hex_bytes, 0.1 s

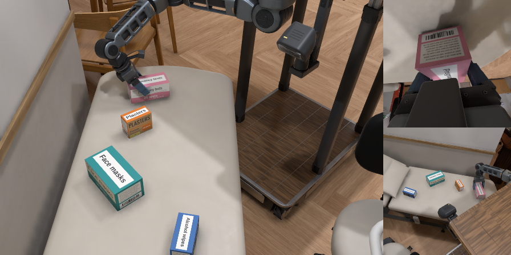R -186 946 1267, 50 85 18, -32 -1 95, 83. Camera 1004, 1 68 73, 100 -1 0

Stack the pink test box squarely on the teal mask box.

7B078F72B7A77FF76C24A
